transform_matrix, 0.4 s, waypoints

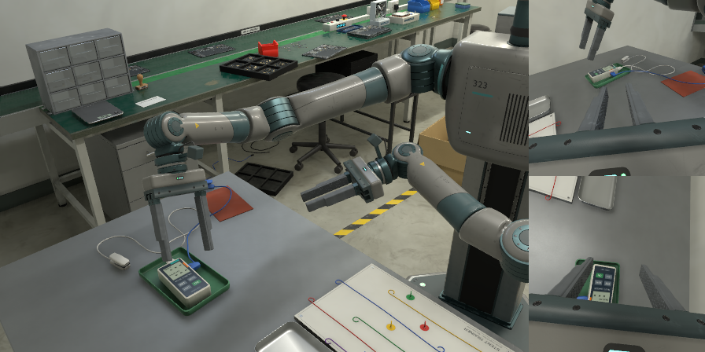R 839 -385 141, 30 45 -84, 95 -18 25, 90. L 533 -290 138, 76 -59 -27, -62 -79 1, 35. Camera 1336 285 782, -65 -58 -50, -64 77 -5
right matrix: 0.040 0.952 0.305 0.839 0.873 -0.182 0.453 -0.385 0.486 0.248 -0.838 0.141; gripper: 0.090
left matrix: 0.217 -0.616 0.757 0.533 -0.163 -0.787 -0.594 -0.290 0.962 0.005 -0.271 0.138; gripper: 0.035

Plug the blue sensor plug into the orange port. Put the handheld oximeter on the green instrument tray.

done
